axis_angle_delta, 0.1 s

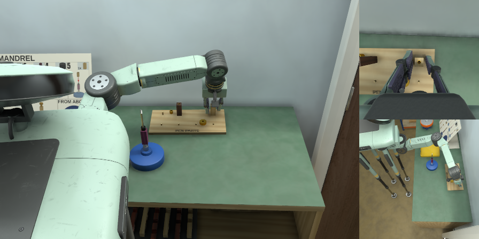R 703 -446 49, 37 -4 -93, -10 -99 0, 31. Base. Camera -387 -277 830, 80 -3 -61, -7 -100 -4

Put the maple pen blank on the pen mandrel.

position: 0.0 0.0 0.0; rotation: 0.00 -0.01 -1.00 0.5; gripper: 0.0
base: 0.0 0.0 0.0
